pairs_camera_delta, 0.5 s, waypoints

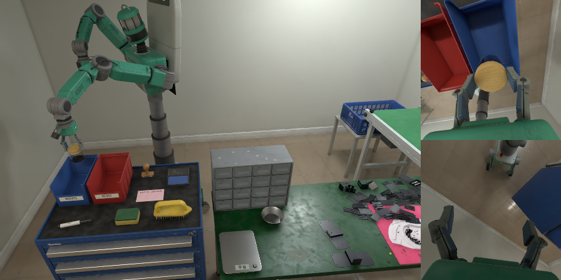R -778 -383 1827, 4 84 53, 52 44 -73, 116. L -637 38 1326, 3 85 53, -100 5 -2, 57. Base. Camera 1145, -4 -85 -53

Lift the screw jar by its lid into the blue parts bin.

R: position x=+0 y=+0 z=+0 rotation rx=-0.1 ry=+0.0 rz=+0.0 | L: position x=-4 y=+31 z=-13 rotation rx=+0.0 ry=-0.6 rz=-0.3 grip=-10 | base forward=+0 left=+0 turn_left=+0.0
